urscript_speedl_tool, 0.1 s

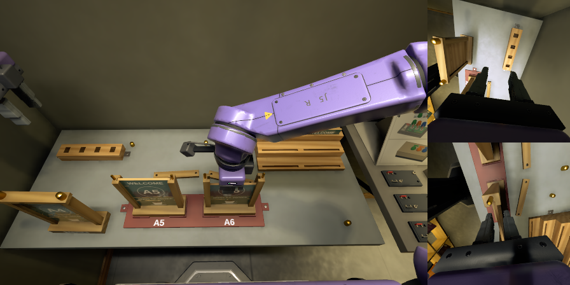R 35 478 217, 0 100 0, -1 0 100, 24. L -435 354 342, 0 100 0, -1 0 100, 46. Head -1 54. Camera 655, 0 81 58, 100 0 0

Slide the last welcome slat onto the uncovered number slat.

speedl(in_tool([-0.066, 0.041, -0.158, 0.00, 0.00, 0.00]), a=5) # right
rq_move(190) # right
speedl(in_tool([0.000, 0.000, 0.000, 0.00, 0.00, 0.00]), a=5) # left
rq_move(131) # left
set_head([0.00, 0.00])
